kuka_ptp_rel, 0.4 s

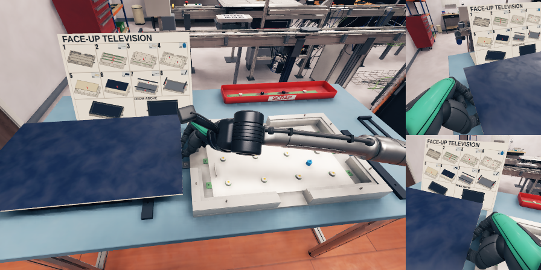R joints 72 49 -80 129 36 -60 99, 439 9 76, 1 54 -84, 100 -2 0, 8, tips 14 31 124, 15 64 126, 6 44 74, -10 40 66, -21 39 60. L joints 68 100 -79 93 140 -44 -21, 436 468 76, 0 -54 -84, -100 -2 1, 7, tips 13 -31 124, 15 -64 125, 7 -44 74, -10 -40 66, -21 -39 59. Torso joints 260. Base. Head -6 40. Camera 131 -9 446, 69 -8 -72, -10 -99 1

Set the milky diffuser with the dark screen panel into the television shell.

R: PTP_REL {A1 -1.05, A2 19.48, A3 1.62, A4 3.60, A5 10.05, A6 12.72, A7 -11.79}
R: GRIP(8.7)
L: PTP_REL {A1 -4.64, A2 0.40, A3 4.75, A4 16.51, A5 -14.88, A6 10.81, A7 19.84}
L: GRIP(6.9)
L: SET_index({index_x -1.1, index_y 0.2, index_z 0.1})
L: SET_ring({ring_x 0.0, ring_y 0.4, ring_z -1.0})
